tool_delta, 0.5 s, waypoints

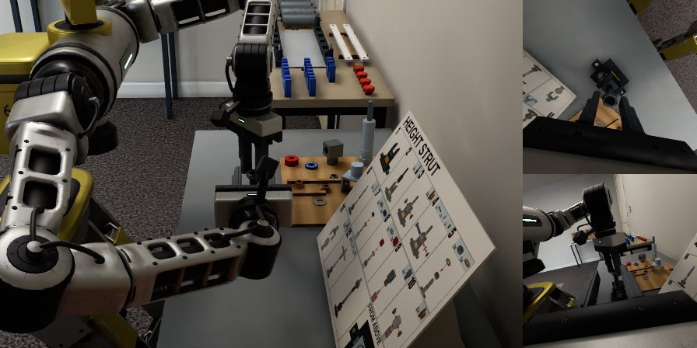R -14 464 886, -2 0 100, 100 0 2, 37. L -16 532 1033, 0 100 0, -60 0 80, 35. Base. Camera 669, 0 46 89, 100 0 0

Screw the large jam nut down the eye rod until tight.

R500500500 L500500500500500366500 B500500500
